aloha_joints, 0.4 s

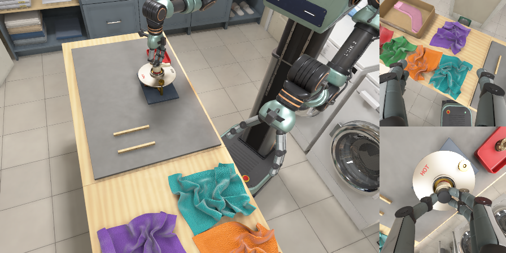R joints 0 36 106 37 -103 168, 415 -392 164, 0 0 -100, -93 -36 0, 18, tips 0 -17 146, 12 19 147, -12 17 147. L joints 24 0 113 0 -102 90, 604 238 349, 58 0 -82, 0 -100 0, 126, tips 0 75 145, 12 -74 147, -12 -74 147. Torso joints 861. Base. Camera 1025 379 933, -47 -41 -78, -72 69 7
[0.420, 0.007, 1.976, 0.006, -1.776, 1.573, 1.00, 0.000, 0.075, 0.145, 0.012, -0.074, 0.147, -0.012, -0.074, 0.147, 0.004, 0.627, 1.852, 0.650, -1.800, 2.938, 0.14, 0.000, -0.017, 0.146, 0.012, 0.019, 0.147, -0.012, 0.017, 0.147, 0.861, 0.000, 0.000, 0.000]

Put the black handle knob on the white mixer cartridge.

[0.418, 0.006, 1.977, 0.005, -1.775, 1.573, 1.00, 0.000, 0.075, 0.145, 0.012, -0.074, 0.147, -0.012, -0.074, 0.147, -0.004, 0.636, 1.860, 0.660, -1.799, 2.716, 0.17, 0.000, -0.019, 0.146, 0.012, 0.021, 0.147, -0.012, 0.019, 0.147, 0.861, 0.000, 0.000, 0.000]
